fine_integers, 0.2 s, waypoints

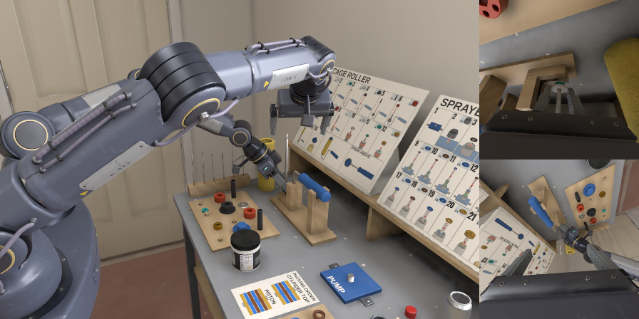R 676 10 1127, 20 54 -82, -94 35 0, 110. L 745 200 871, 57 -22 -79, 36 93 0, 33. Base. Camera 245 -736 1424, 32 86 -40, 93 -36 -3
67600,1013,112717,-14815,21371,4639,11000,74529,20049,87058,4562,24460,-1519,3280,0,0,0

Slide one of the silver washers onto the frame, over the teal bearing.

67590,1015,112728,-14815,21365,4645,11000,74522,20027,86557,4558,24460,-1501,2692,5,1,0
